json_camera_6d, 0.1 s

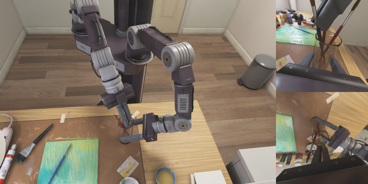R -38 118 712, 30 88 37, 84 -42 33, 6. L -58 178 815, -90 25 35, 5 -75 66, 61. Camera 796, 8 -66 -75
{"right": {"position": [-0.038, 0.118, 0.712], "rotation": [-0.451, -0.210, 0.867, 0.841, -0.425, 0.335], "gripper": 0.006}, "left": {"position": [-0.058, 0.178, 0.815], "rotation": [-0.428, -0.617, -0.661, 0.054, -0.747, 0.662], "gripper": 0.061}}

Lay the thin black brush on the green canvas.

{"right": {"position": [-0.037, 0.112, 0.704], "rotation": [-0.450, -0.195, 0.871, 0.840, -0.422, 0.340], "gripper": 0.000}, "left": {"position": [-0.058, 0.177, 0.815], "rotation": [-0.428, -0.616, -0.661, 0.054, -0.748, 0.662], "gripper": 0.051}}
